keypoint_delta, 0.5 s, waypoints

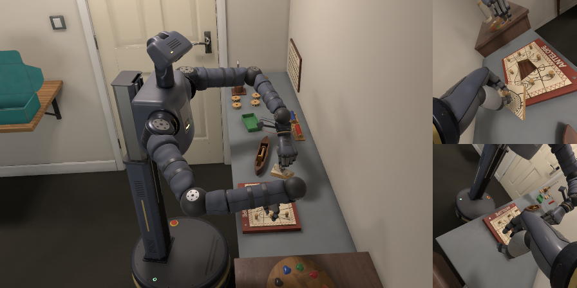R 138 1033 1028, 0 100 0, -45 0 89, 14, tips 15 27 124, 15 67 125, 6 43 74, -10 40 66, -21 39 59. L 224 1091 1358, -7 99 -11, -16 10 98, 1, tips 15 -35 124, 16 -57 125, 6 -45 62, -10 -43 56, -22 -42 51. Base. Camera 1976, -3 57 82, 100 5 0

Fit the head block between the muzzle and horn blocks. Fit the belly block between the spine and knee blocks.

R500500500498500504502500496t500500500i500499500m500500500r500500500l500500500 L457502420505500484484498497t502489496i501510496m500500500r500501500l500500500 B500500500
